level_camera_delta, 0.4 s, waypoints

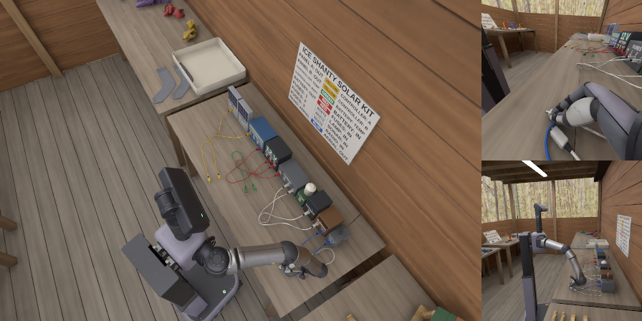R 227 1519 294, -65 72 -25, -36 0 93, 0, tips 13 28 106, 15 35 103, 5 37 60, -8 34 54. Base. Camera 2340, 1 86 52, 100 -1 0

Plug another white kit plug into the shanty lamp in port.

R472460500500500500500t501516495i501495498m500500498r500500499 B500500500
